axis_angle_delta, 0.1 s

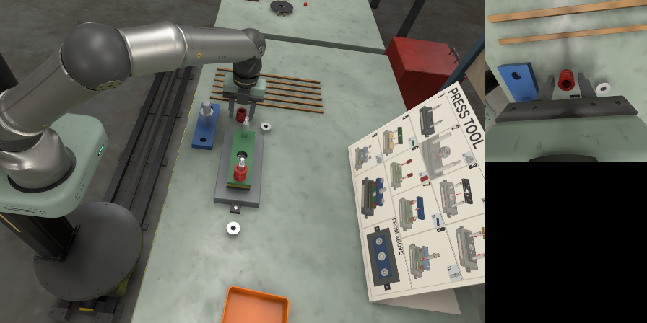R 554 213 21, 0 0 -100, 100 0 0, 46. Base. Camera 558 -449 649, 2 61 -79, 99 9 9

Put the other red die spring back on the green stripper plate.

position: 0.0 0.0 0.0; rotation: 0.89 -0.32 -0.34 0.1
base: 0.0 0.0 0.0
